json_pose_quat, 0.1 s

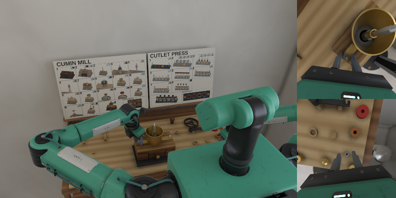R 478 -303 48, 25 7 -97, 26 -96 0, 35. L 549 155 114, 11 -22 -97, -89 -46 1, 30. Camera -290 343 932, 80 -23 -55, -27 -96 0
{"right": {"position": [0.478, -0.303, 0.048], "rotation": [0.018, -0.983, -0.132, -0.130], "gripper": 0.035}, "left": {"position": [0.549, 0.155, 0.114], "rotation": [0.067, 0.849, -0.514, 0.104], "gripper": 0.030}}

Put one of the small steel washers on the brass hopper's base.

{"right": {"position": [0.478, -0.304, 0.033]}, "left": {"position": [0.549, 0.158, 0.121]}}
